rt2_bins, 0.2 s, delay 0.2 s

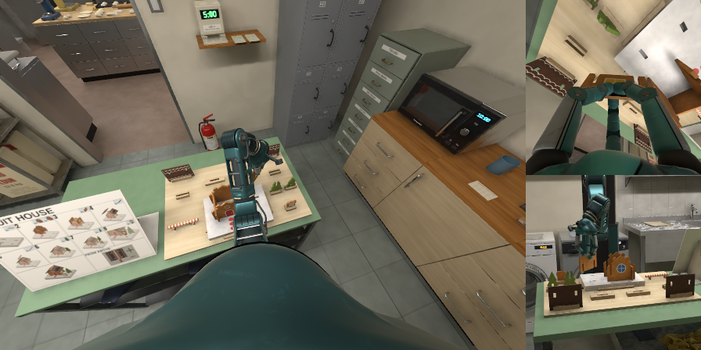R 563 13 174, 14 -1 -99, -51 86 -8, 3, tips 0 -8 152, 6 4 152, -13 8 153. Base. Camera 103 -1 759, 59 -1 -81, -2 -100 0

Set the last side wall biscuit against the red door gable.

0 103 149 140 128 126 181 255 128 128 128 128 128 128 128 128 128 128 128 128
